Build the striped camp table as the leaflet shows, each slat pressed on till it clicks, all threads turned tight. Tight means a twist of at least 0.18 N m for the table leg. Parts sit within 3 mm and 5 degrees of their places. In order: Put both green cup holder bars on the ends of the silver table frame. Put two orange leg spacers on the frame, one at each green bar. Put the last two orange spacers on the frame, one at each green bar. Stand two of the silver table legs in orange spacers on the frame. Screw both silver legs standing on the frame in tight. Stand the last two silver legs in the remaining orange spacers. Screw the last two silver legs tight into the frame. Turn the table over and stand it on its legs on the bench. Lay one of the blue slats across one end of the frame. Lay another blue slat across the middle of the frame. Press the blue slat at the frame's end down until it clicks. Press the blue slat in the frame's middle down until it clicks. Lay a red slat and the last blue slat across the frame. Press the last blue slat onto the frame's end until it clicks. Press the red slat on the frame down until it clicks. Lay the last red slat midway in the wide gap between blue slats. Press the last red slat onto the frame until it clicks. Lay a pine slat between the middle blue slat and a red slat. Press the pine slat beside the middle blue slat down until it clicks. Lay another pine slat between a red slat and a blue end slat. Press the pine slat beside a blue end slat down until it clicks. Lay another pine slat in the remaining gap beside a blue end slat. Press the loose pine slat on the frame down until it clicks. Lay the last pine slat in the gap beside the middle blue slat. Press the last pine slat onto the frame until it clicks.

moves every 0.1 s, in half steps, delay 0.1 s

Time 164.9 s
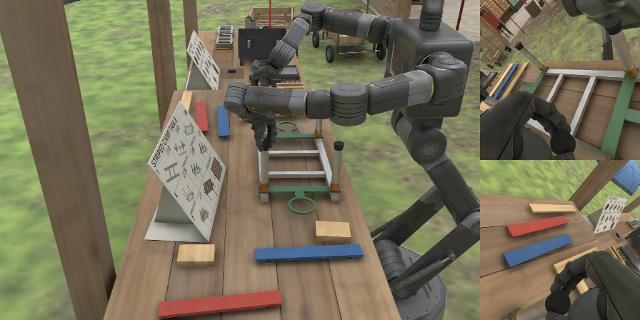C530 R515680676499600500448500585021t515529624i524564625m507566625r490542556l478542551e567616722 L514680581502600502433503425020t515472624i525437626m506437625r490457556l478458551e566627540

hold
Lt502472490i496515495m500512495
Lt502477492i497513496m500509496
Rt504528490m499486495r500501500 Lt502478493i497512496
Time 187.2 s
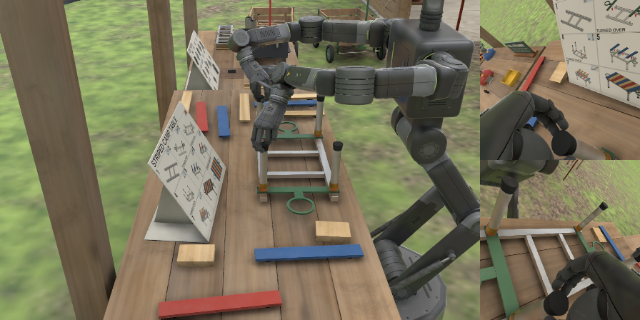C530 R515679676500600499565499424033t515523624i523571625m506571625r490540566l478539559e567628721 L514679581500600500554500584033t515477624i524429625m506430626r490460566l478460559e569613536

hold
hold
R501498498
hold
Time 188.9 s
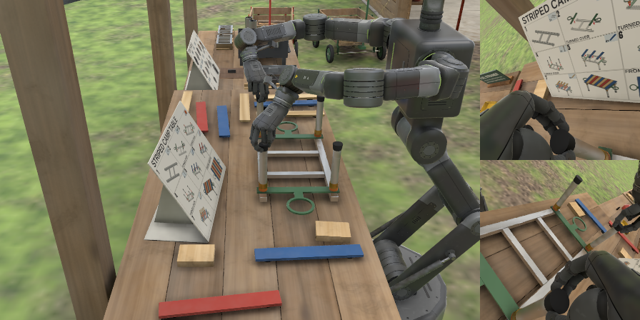C530 R514680676501600501527501404022t515530624i524567625m506566624r490540564l479539558e573628731 L514680581501600500584500554021t516471624i523434625m505434624r490460563l479460557e574612527

R504496498499604502500r500500497l500500498e554466559 L502496497502604501500r500500497l500500498
R503496499497592501500r500500497l500500498 L503496499502592501500i498514496l500499498
R503496499499580502500r500500497l500501498 L503496499502582501500e530494471
R503496499499574502500e515470513 L503496499503574499500t500472489r500499497l500499498
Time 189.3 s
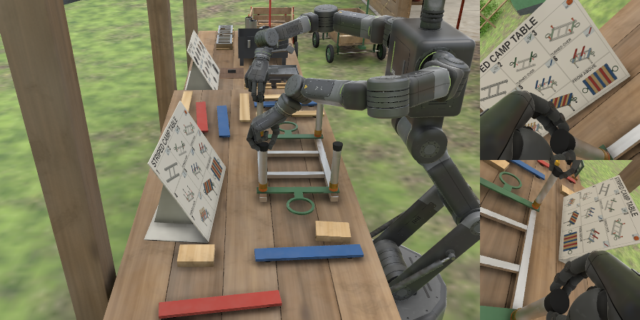C530 R515680676500600501454501411021t514530624i525565625m507566624r490540560l479539555e585623745 L514680580500600500599499483021t517471624i524434625m506435625r490460560l479460554e584612514

R503496499500570500500t506529489r500501498l500501498 L503496499503568499500
R503496499500566500500e497468494 L500496500502566501500e502508497
R501498498500566500500e495480497 L500496500499568502500t499479493i499511497m500512496r500499499l500499498e497542498
R501496498502570501500r499501499l500501498 L500496500499570502500i499510497m500511496
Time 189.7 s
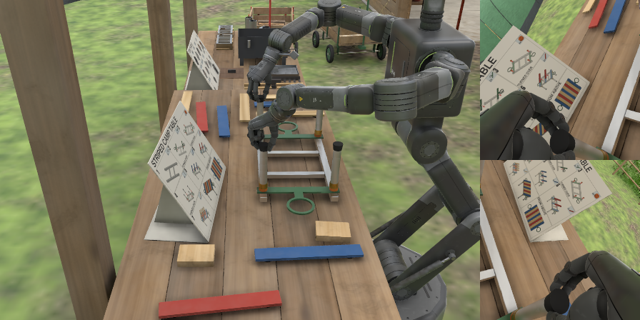C530 R515680676500600500416500445021t514530624i525565625m507566625r490541558l479541553e587617747 L514680580501600501577499436021t516471624i523435625m506435625r490459557l478459552e587613512

R501496498502576501500e470492471 L503496499502576501500t499481493i499509497
R500496500502582501500 L503496499502582501500r499499499
R500496500501594498500t506529489i497485495r500501499 L502496501500592500500t499479493i498510497
R500496500501604498500e439494430 L502496501500602500500t500480494i498509498r500499499
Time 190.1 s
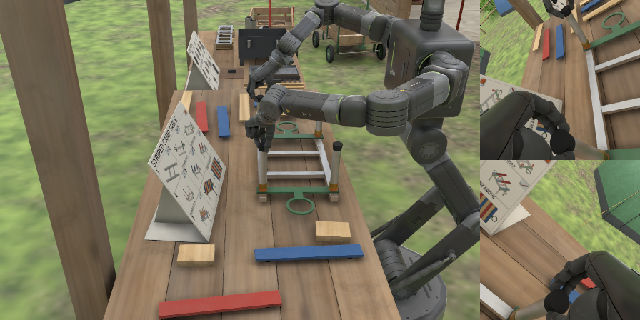C530 R515680676500600500400500497021t514529624i525565625m507566625r490541557l478542551e583615742 L514680580501600500531500405022t515471624i524435625m506434625r490458556l478458551e583623515

R500496500502610501500 L502496501502608501500t500479493i498510497
R500496500503608502500e440498415 L502496501502608501500t500476491i499511496m499513495r500499500
R502496501503590499500 L503496502500590500500t501473490i498513496m499514495
R503496502503566499500 L503494502497564501500t501471489i498513496m499514494
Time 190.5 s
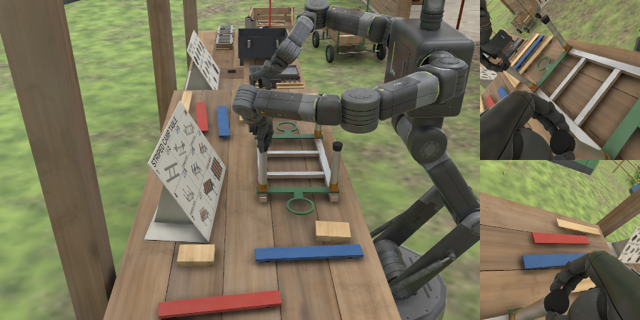C530 R515680675499600499427500568021t515529624i524565625m507565625r490542556l478542551e570615727 L513680580501600501456502410021t515471624i524435625m506435625r490457556l478458551e570627532

R504496500501538498500 L505494503497536501500m500514494
R504496500501514498500 L504496500497514501500
L504496500
Rt507529489r500501500
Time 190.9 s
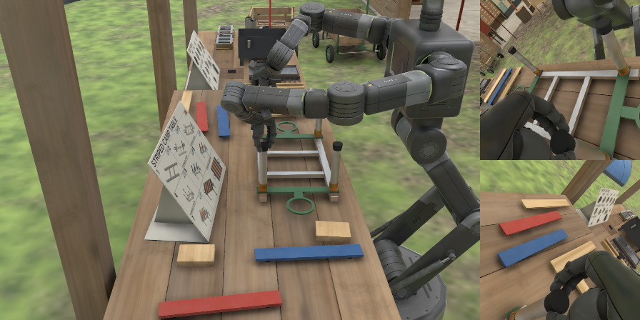C530 R515680675500600500452500588021t514529624i524565625m507566625r490542556l478542551e566616720 L513680580501600501431502428021t516471624i523435625m506435625r490457556l478458551e565628542

hold
hold
R502496501 L503494499t499472489
hold
L504494500
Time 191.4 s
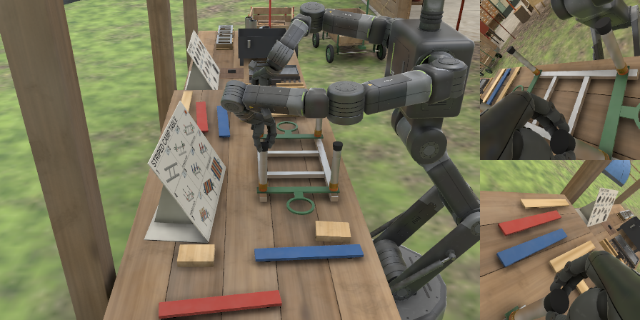C530 R515680675500600501452499587021t515529624i524565625m507566625r490543556l478542551e566617720 L513680580501600500431501428021t516471624i523435625m506435625r490457556l478458551e565627542

hold
hold
R503496502500494500500t506524492i497487496m499489496 L503494499500494500500t498477492i499511497m500511496e501492498
R503496502500486500500t502509498i499495499m500496499 L504494500500486500500t499491498i500504499m500504499
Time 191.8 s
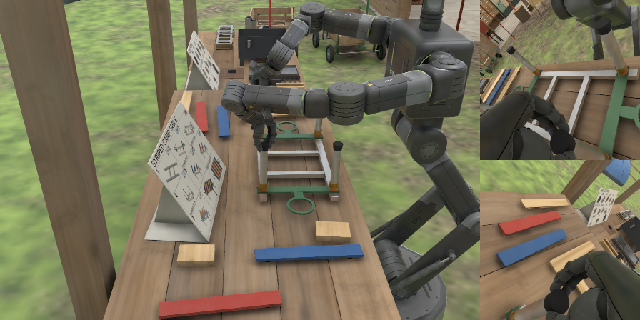C530 R515680675500600501451499587021t515529624i524565625m507566625r490543556l478542551e566616720 L514680580501600500431501428021t516471624i524435625m506435625r490457556l478458551e565627542

R503496502500474500500t499500500i500501500m500501500 L504494500500474500500t500501500i500499500m500500499
R501496503500458500500t499499500m500502500 L504496500499458502500t501501500m500499500
R502496501500428500500t499499500i500502500m500502500 L504496500499428502500t501501500i499498500m500499500
R503498502500402500500t499499500i500502500m500502500e551490573 L504496500499402502500t501501500i500498500m500499500e558494407
